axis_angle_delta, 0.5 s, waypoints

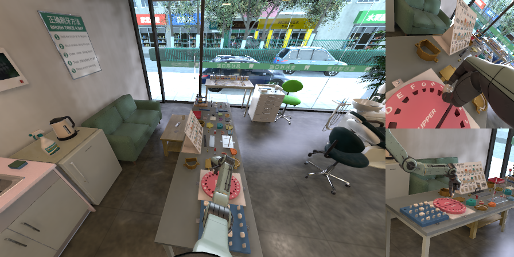R 775 -104 73, 0 0 -100, 96 29 0, 13, tips 19 33 149, 21 76 151, 8 54 76, -14 52 67. Base. Head 5 36. Camera 117 7 939, 81 7 -59, 8 -100 0

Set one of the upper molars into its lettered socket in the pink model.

position: 0.0 0.0 -1.6; rotation: -0.45 -0.55 -0.71 0.2; gripper: 0.0; thumb: 0.2 1.7 -0.4; index: 0.3 -1.9 -0.6; middle: 0.0 -0.1 0.1; ring: 0.0 0.0 0.0
base: 0.0 0.0 0.0
